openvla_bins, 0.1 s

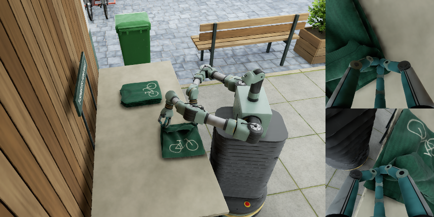R 245 116 1808, 11 99 5, -99 11 -5, 0, tips 0 -5 142, 8 1 144, -7 2 143. L 6 130 1801, -24 90 37, -96 -16 -24, 0, tips 0 7 144, 9 -4 144, -7 -2 142. Base. Camera 2117, -4 -76 -65

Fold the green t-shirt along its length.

128 128 128 128 128 128 39 128 128 128 128 128 128 128 128 128 128 128 128 128 128 128 37 128 128 128 128 128 128 128 128 128 128 128 128
